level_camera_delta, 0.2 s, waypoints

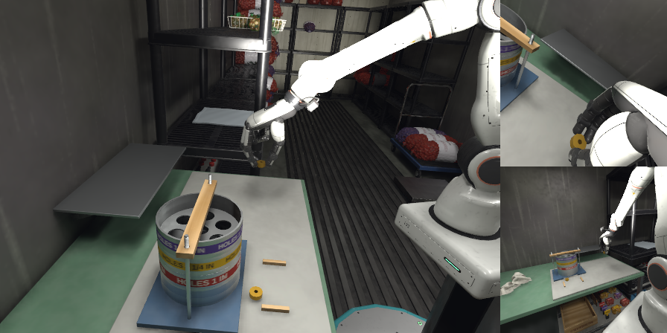R 56 381 854, 0 100 0, -100 0 8, 19, tips 22 43 177, 34 85 178, 8 82 178, -15 60 80, -31 59 72. Base. Camera 571, 3 43 90, 100 -6 0

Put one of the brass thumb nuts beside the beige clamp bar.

R472475459500498500486t501519494i499491497m500492496r500500500l501500500 B500500500
